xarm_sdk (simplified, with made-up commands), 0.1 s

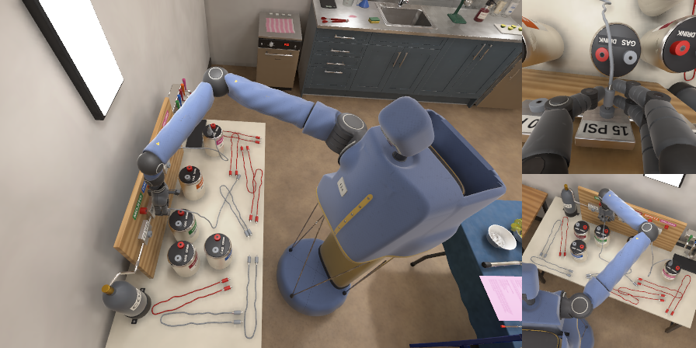R 853 -334 293, 6 -2 -100, 27 96 0, 10, tips 0 -17 176, 15 14 178, -15 17 178. Base. Camera 657 349 1460, -21 -53 -82, -95 29 6
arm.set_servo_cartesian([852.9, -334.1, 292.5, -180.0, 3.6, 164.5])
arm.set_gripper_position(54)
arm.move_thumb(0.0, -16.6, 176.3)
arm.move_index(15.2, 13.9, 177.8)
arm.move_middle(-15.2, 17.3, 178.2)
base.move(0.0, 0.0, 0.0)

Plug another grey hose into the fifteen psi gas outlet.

arm.set_servo_cartesian([856.9, -336.0, 293.8, -180.1, 3.7, 164.5])
arm.set_gripper_position(0)
arm.move_thumb(0.0, 9.8, 163.9)
arm.move_index(15.2, -4.7, 169.2)
arm.move_middle(-15.2, -3.4, 169.6)
base.move(0.0, 0.1, 0.0)
